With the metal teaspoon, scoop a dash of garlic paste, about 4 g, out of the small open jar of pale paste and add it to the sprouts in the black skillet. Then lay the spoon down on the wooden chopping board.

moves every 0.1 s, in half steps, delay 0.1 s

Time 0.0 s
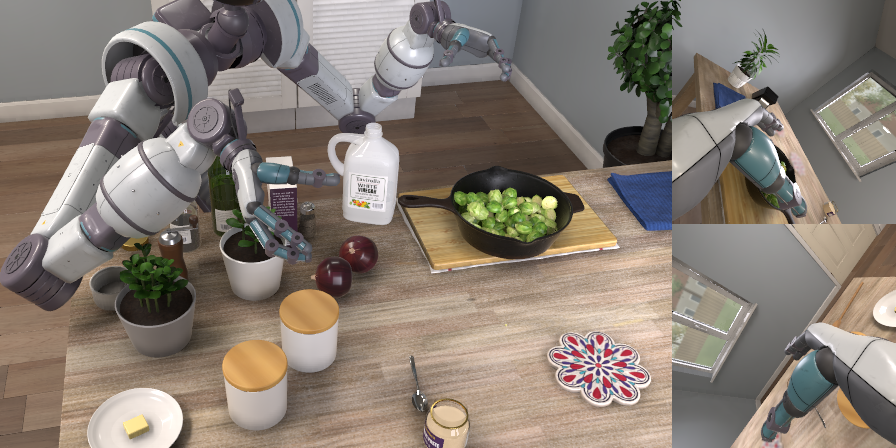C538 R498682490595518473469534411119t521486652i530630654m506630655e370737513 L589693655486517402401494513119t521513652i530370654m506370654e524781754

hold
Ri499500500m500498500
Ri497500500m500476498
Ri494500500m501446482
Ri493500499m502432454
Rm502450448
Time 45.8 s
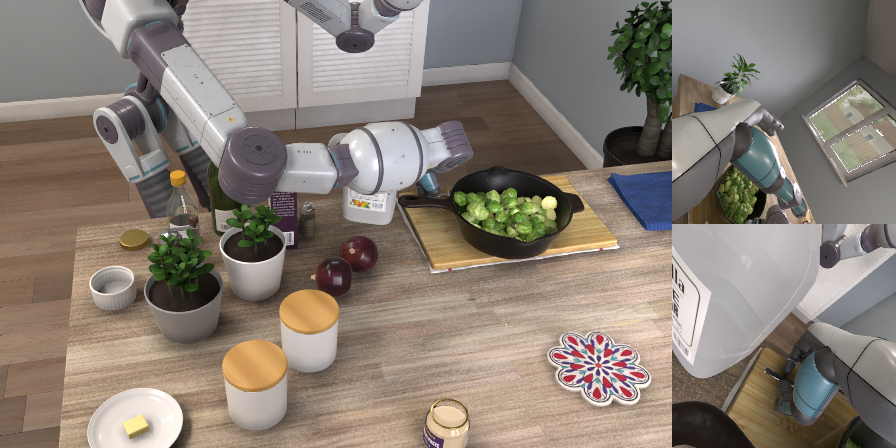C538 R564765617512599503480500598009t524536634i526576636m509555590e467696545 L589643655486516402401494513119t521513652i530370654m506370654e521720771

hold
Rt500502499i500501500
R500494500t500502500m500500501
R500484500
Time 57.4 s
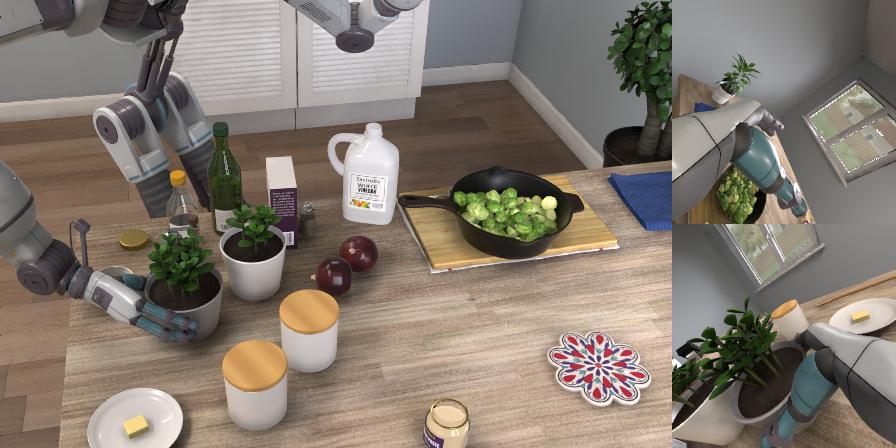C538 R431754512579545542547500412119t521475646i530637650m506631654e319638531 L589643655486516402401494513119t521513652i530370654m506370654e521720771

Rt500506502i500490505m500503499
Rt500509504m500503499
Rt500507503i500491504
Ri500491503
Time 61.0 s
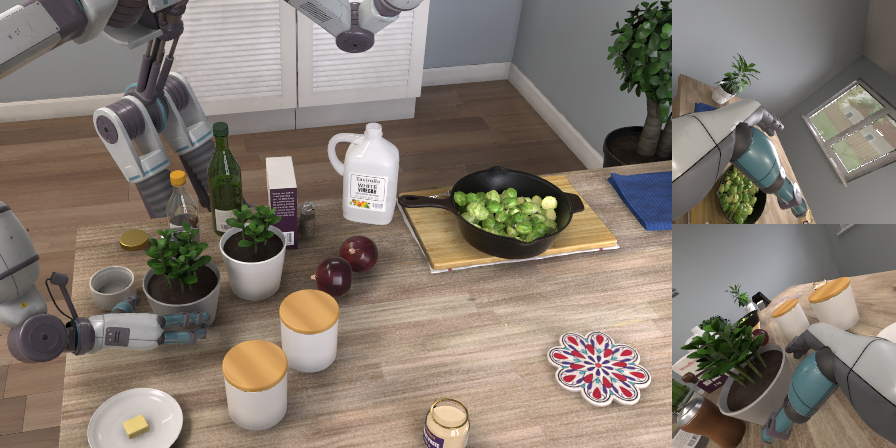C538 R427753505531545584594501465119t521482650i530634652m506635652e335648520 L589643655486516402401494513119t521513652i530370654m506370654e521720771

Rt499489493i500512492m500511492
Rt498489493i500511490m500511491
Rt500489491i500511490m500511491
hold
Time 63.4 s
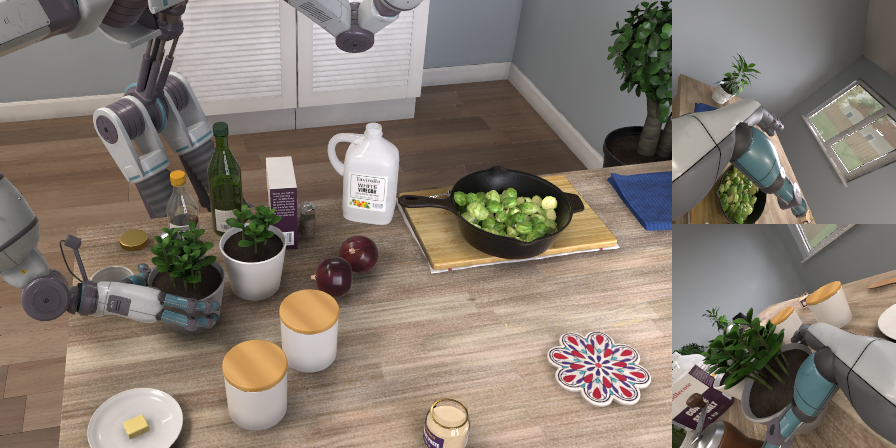C538 R433750518555541573580500440119t522460634i530654636m506654638e326640525 L589643655486516402401494513119t521513652i530370654m506370654e521720771

R504502502t500503502
hold
Rt500503501
hold
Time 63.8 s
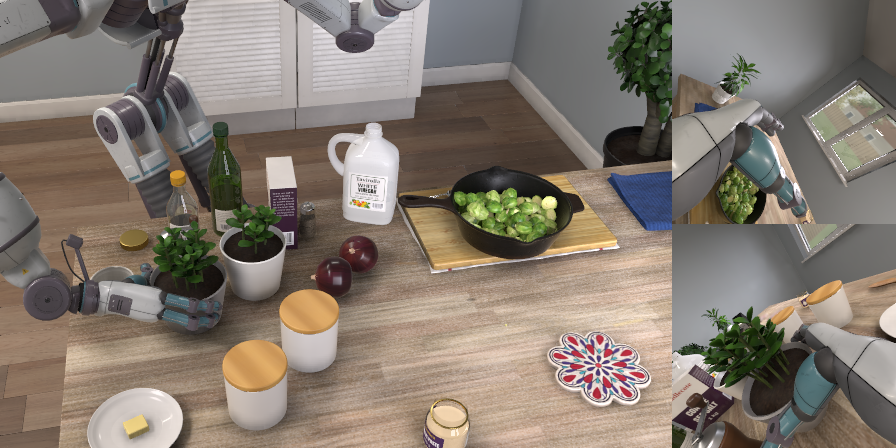C538 R433750518555541573580500439119t522462635i530654636m506654638e326640525 L589643655486516402401494513119t521513652i530370654m506370654e521720771

hold
Rt499501501
hold
hold
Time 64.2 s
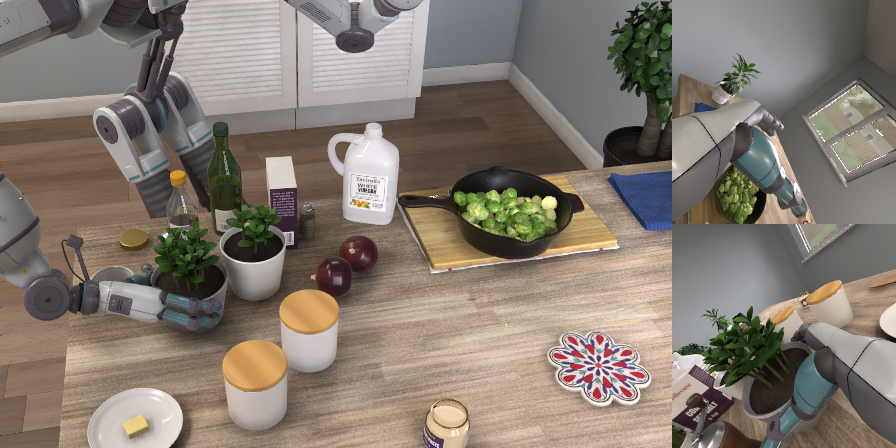C538 R433750518555541573580500439119t522463635i530654636m506654638e326640525 L589643655486516402401494513119t521513652i530370654m506370654e521720771

R500502497t500497498i500496503m500497503
R498504494502502499500t500499500i500499501m500499500
R495506488t500503502i500497501m500499500
R494508484503500497500t500507505i500497501m500498500
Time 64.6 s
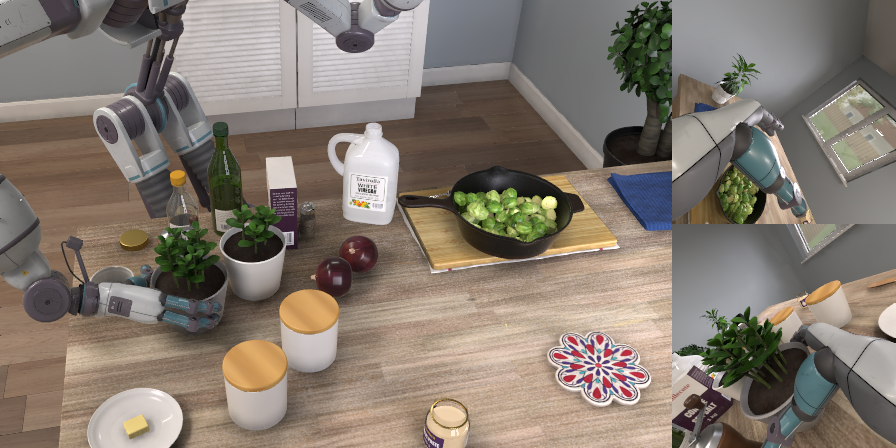C538 R433751518556540572579500439119t521462635i530652638m506652639e327641525 L589643655486516402401494513119t521513652i530370654m506370654e521720771

R495512485t500500502i500499501m500499501
R499518490504500499500t500501503i500499502m500497503
R500522497504500499500t500498499i500502499m500501500
R500522500503500497500t500498499i500501500m500500501
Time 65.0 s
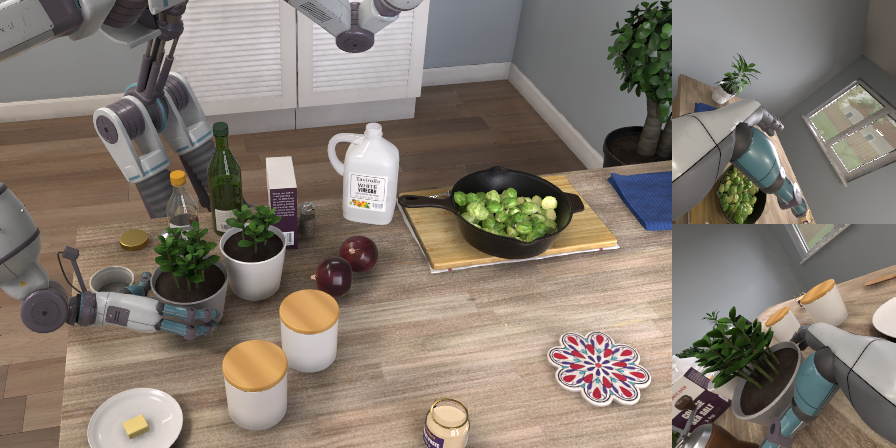C538 R433754515556538573579500439119t521465639i530650639m506651640e329643524 L589643655486516402401494513119t521513652i530370654m506370654e521720771

R501516502503500497500t500501501i500501500
R504510502i500497502m500499501
Rt500499500i500498501m500499501
Rt500499500
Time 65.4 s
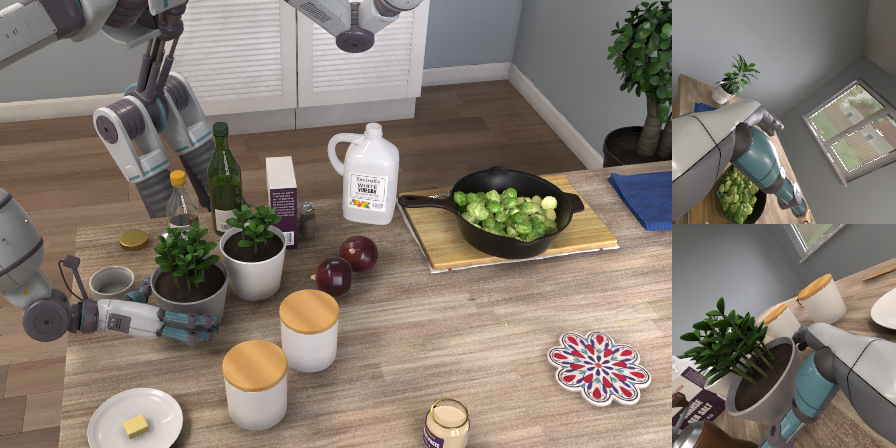C538 R433757515557536574579500439119t521466640i530650640m506651640e332646522 L589643655486516402401494513119t521513652i530370654m506370654e521720771

R498500501t500502501i500498501m500499500
Rt500501500i500500501m500499501
Ri500501500m500499500
Rt500503501i500498501m500498501
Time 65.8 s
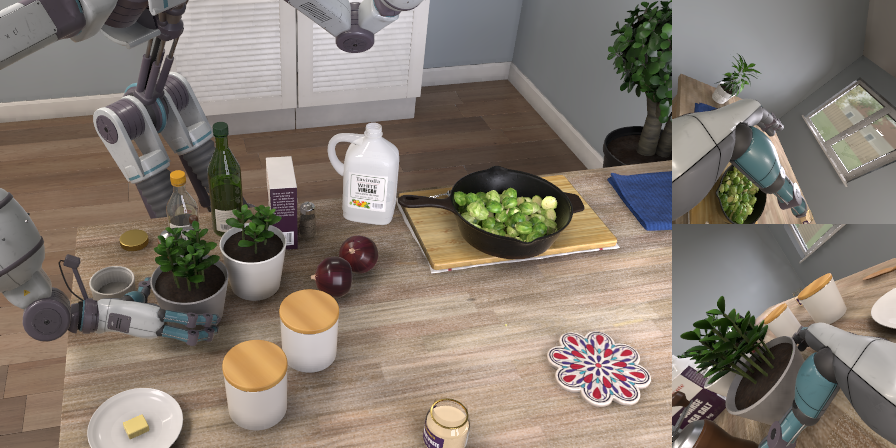C538 R433757515557536574579500439119t521467641i530649641m506650641e332646522 L589643655486516402401494513119t521513652i530370654m506370654e521720771

Ri500497502m500497502
Rt501506504i500494505m500494505
Rt501508505i500492507m500492507
Rt500511507i500489508m500490508
